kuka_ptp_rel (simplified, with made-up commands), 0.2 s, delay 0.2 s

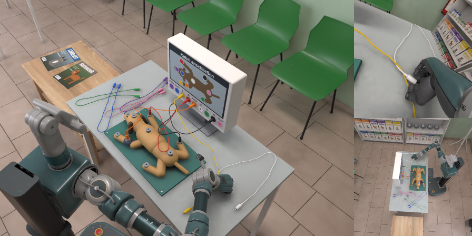R joints 111 99 -125 118 -134 58 -99, 438 -451 -5, 11 13 -99, 73 -69 -1, 13, tips 18 27 106, 18 68 108, 6 43 74, -10 40 66, -22 39 59. Torso joints 576. Base. Camera -258 -639 1209, 58 34 -74, 51 -86 0

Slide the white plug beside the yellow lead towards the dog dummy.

PTP_REL {A1 0.00, A2 0.03, A3 0.01, A4 -0.03, A5 0.04, A6 -0.03, A7 -0.06}
GRIP(13.6)
SET_thumb({thumb_x 0.0, thumb_y 1.1, thumb_z 0.2})
SET_index({index_x 0.0, index_y -1.7, index_z -0.2})
